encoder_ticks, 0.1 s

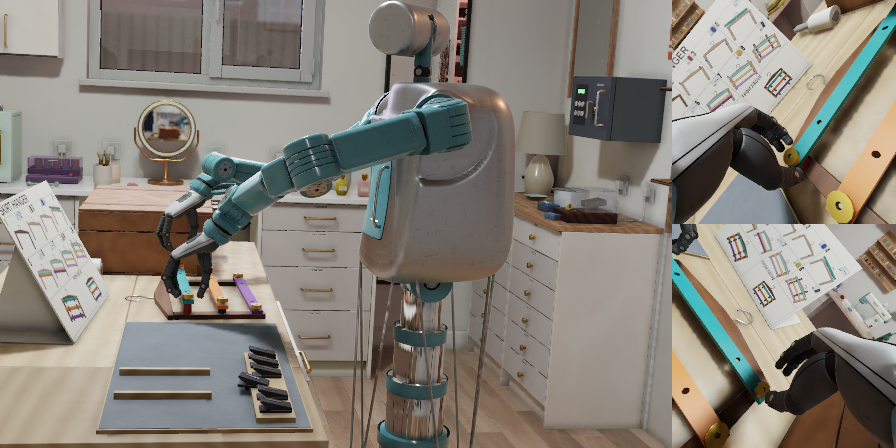R joints 42 38 -38 87 45 -63 8, 564 -252 101, 0 0 -100, 94 34 0, 33, tips 15 23 124, 24 71 125, 7 71 125. L joints 80 22 -108 85 38 -50 77, 540 66 60, 0 1 -100, -97 23 0, 35, tips 15 -22 125, 24 -71 125, 6 -72 125. Torso joints 411. Base. Camera 559 2048 530, -16 -97 -15, -99 16 5
2524,2475,1614,3037,2559,1336,2144,33,15,23,124,24,71,125,7,71,125,2956,2294,814,3016,2484,1474,2921,35,15,-22,125,24,-71,125,6,-72,125,411,0,0,2048

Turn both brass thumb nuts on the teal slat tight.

2517,2469,1618,3051,2516,1322,2205,33,15,23,124,24,71,125,7,71,125,2949,2287,824,3016,2474,1440,2957,35,15,-21,124,24,-72,126,6,-72,125,411,0,0,2048
